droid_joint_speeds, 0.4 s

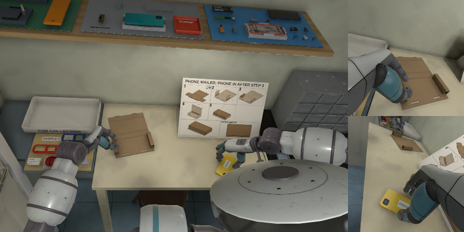R joints 117 60 -122 121 78 -28 6, 568 -151 43, -6 4 -100, 53 85 0, 53, tips 21 22 153, 30 95 154, 6 95 155. L joints 14 48 8 114 66 -51 40, 632 372 64, 18 -68 -71, -96 -27 2, 9, tips 22 -37 153, 24 -79 155, 9 -54 93. Torso joints 490. Base. Camera -101 236 1122, 65 -10 -75, -2 -99 11

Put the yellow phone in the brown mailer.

[-0.10, -0.01, 0.04, 0.04, -0.44, -0.03, 0.29, 0.56, 0.000, 0.000, 0.000, 0.000, 0.000, 0.000, 0.000, 0.000, 0.000, 0.00, 0.00, 0.00, 0.00, 0.00, 0.00, 0.00, 0.93, 0.000, 0.000, 0.000, 0.000, 0.000, 0.000, 0.000, 0.000, 0.000, 0.000, 0.000, 0.000, 0.000]
